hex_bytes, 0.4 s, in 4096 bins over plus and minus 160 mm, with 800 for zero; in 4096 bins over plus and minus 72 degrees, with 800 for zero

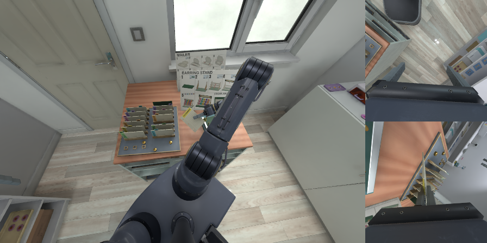R 83 638 464, -87 48 -11, -31 -71 -63, 3. L -608 456 18, 0 100 0, -69 0 -72, 110. Base. Head -46 56. Camera 757, 0 83 56, 100 0 0

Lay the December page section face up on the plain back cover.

9066CF5B477771096EFFF8007FB7FF800800800000800800800800800
